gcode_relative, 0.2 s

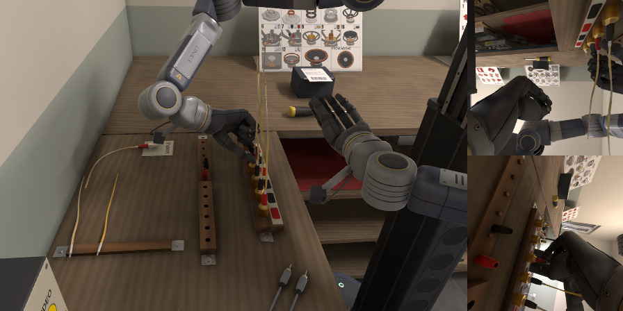R 314 -87 64, -65 44 -62, -56 -83 0, 1, tips 14 34 125, 16 58 126, 7 43 74, -10 40 66, -22 40 59. L 200 -57 196, 34 -82 46, 48 57 66, 0, tips 15 -41 123, 22 -51 126, 4 -50 125, -12 -51 122, -27 -53 109. Base. Camera 466 542 493, -14 -82 -56, -99 15 3

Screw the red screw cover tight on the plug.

T1 G91 G1 X-1.4 Y-1.8 Z-0.7 A-0.1 B0.0 C-21.6 S0.0
T1 M100 (thumb) 1.4 8.1 -2.7
T1 M100 (index) 0.4 -5.0 -2.4
T1 M100 (middle) 0.0 -0.1 -2.8
T1 M100 (ring) 0.0 0.0 -3.0
T1 M100 (little) 0.7 0.0 -2.1
T2 G91 G1 X0.0 Y-1.0 Z-0.1
